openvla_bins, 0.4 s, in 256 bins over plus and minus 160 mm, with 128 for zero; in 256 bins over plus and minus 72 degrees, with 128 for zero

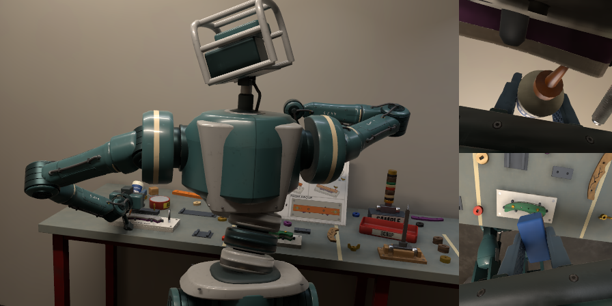R 187 68 1460, -5 97 22, 98 1 19, 30. L -330 141 1643, 18 -19 97, -98 -7 17, 39. Base. Camera 1388, 5 -98 -21

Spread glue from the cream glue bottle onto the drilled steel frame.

128 128 128 128 128 128 49 128 129 129 128 128 128 78 128 128 128
